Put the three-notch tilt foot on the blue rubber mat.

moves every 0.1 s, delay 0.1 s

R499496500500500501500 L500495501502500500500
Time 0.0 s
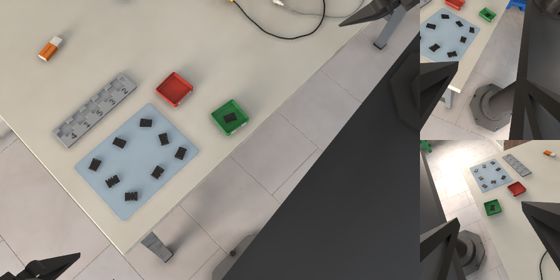C569 R546639363424553463455499589066 L455657263554553565582485444066

R494500497
R485506492501501499500
R473516486501502498500 L500495501
R463527480500503496500
R458536477500504495500
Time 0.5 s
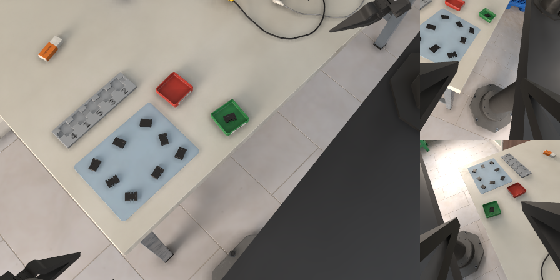C569 R539643360424555465457498590066 L455657263554553565582486444066

R457542475500504495500
R459546475500504494500
R460549475500503494462
R462552476501503494500
R462553477501504495500
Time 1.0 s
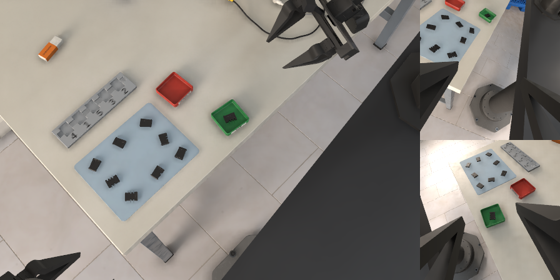C569 R524661350427561468461501592028 L455657263554553565582486444066

R463553479501504495500
R464553481500504495500
R468551484500504495500
R473548488500505496500
R479540491500505496500
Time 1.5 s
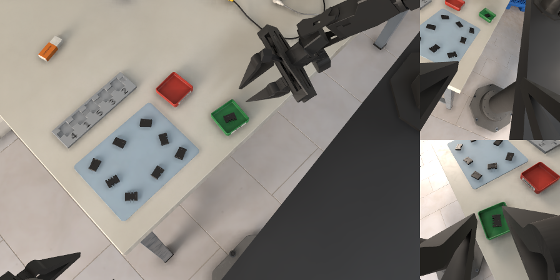C569 R512683343431567472465502594028 L455657263554553565582486444066

R484530494
R489519496
R492508498
hold
hold
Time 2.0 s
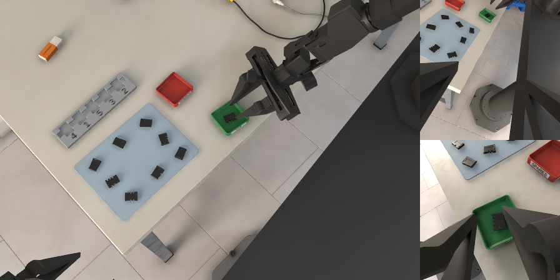C569 R509692342432569475468504595028 L455657263554553565582486444066

R495497499500500501500
R493503500499502501500
R491510500499503501500
R490515501499504501500
R490517501498504501500
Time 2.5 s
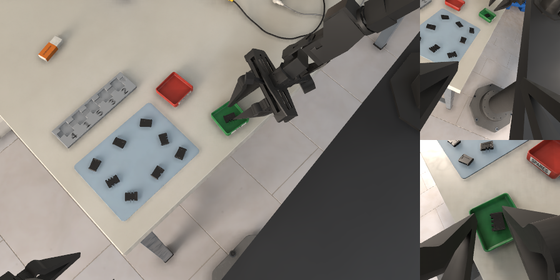C569 R508696342432569476470504595028 L455657263554553565582486444066

R491515500498504501500
R492512500
R493508500
R494504500
hold
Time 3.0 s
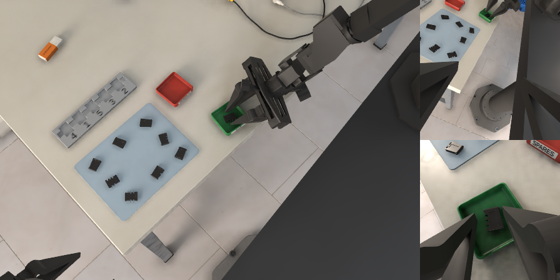C569 R507702343432569477474506596028 L455657263554553565582486444066

hold
hold
R496501500500499501497
R496502500500499501472
hold
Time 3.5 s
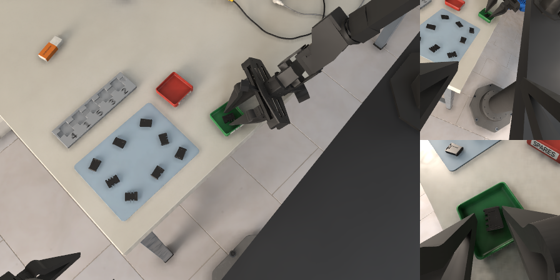C569 R506702343431569477474506596016 L455657263554553565582486444066

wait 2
R497499501
R496489501500500501500
R493476500500500503500
R488463498500500504500
R478450495500499507500
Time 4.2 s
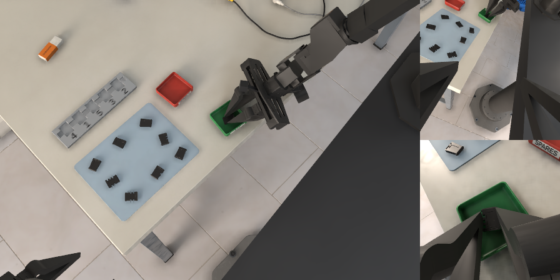C569 R506702342432570476474507596015 L455657263554553565582486444066

R463445491500497508500
R451448487501495508500
R442456483502493507500
R438465479503492505500
R437482478503491502500
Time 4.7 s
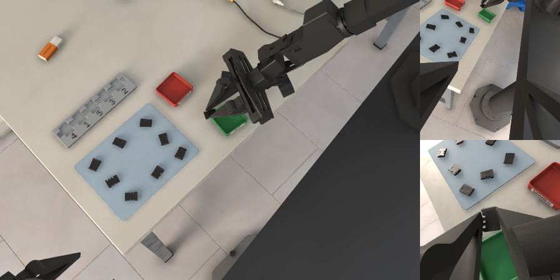C569 R492687338429565473471508595015 L455657263554553565582486444066

R437493478504491500500
R438502477504491499500
R441510478504491498500
R450518481504492497500
R462523486504494497500
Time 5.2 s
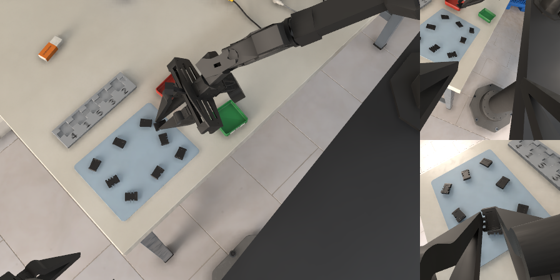C569 R469688330434568468462507592015 L455657263554553565582486444066

R475522490503496498500
R484517493502497499500
R490508495
R493500497
hold
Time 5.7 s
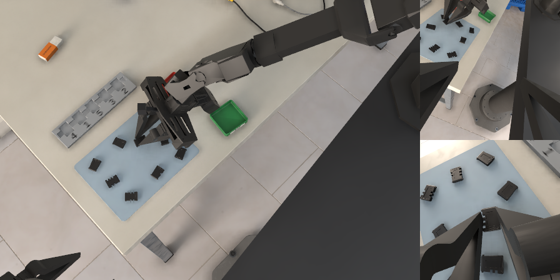C569 R462698327439572468458505591015 L455657263554553565582486444066

hold
R496497497500500499500
R497502497500500496500
R497505496500500495500
R497505497500499496500
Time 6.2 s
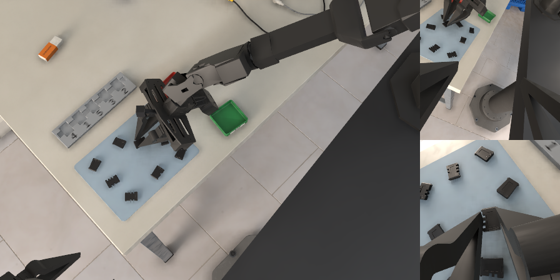C569 R462700327442575468459507591015 L455657263554553565582486444066

R497502497
R496499498
R496496498
hold
hold
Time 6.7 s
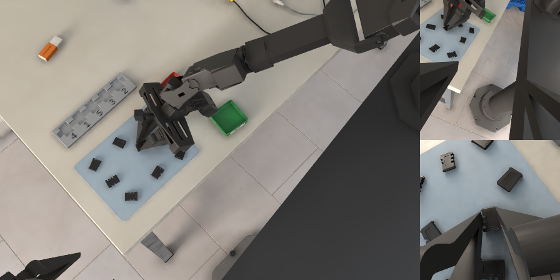C569 R462703327444577468459508591015 L455657263554553565582486444066

R497495498500500501516
hold
hold
hold
R495488497499499503500
R493477497499499504500
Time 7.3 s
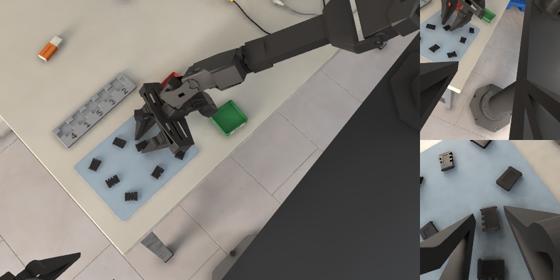C569 R462703327445577468459508591031 L455657263554553565582486444066

R495462498498500505500
R499444501497500507500
R505426506497501510535
R512413511496501512500
R517415515497501512500
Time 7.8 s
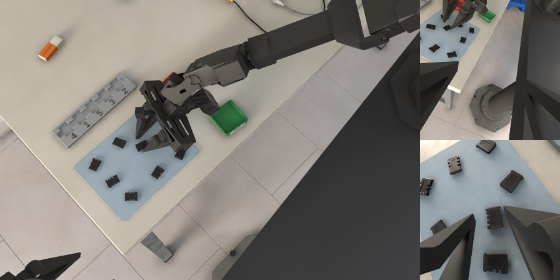C569 R464696327443575466459510591057 L455657263554553565582486444066

R520424516497501511500
R518439513
R512454508498501507500
hold
R501472502
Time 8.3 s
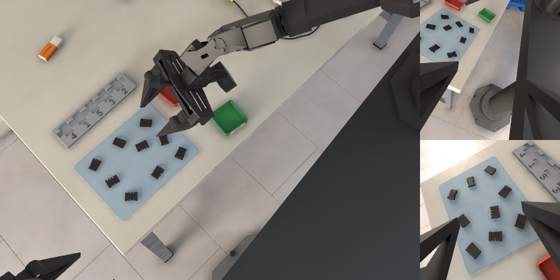C569 R471679332438570464459510591066 L455657263554553565582486444066

hold
hold
hold
hold
hold
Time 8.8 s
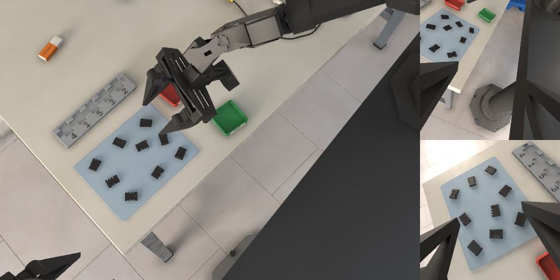C569 R471679332438570464459510591066 L455657263554553565582486444066

hold
hold
hold
hold
hold
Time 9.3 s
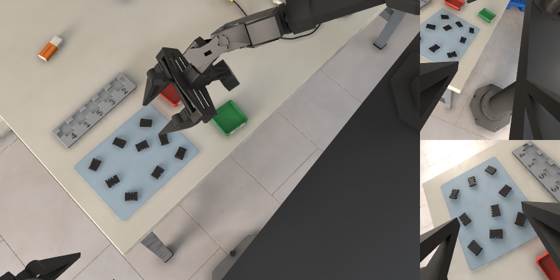C569 R471679332438570464459510591066 L455657263554553565582486444066

done
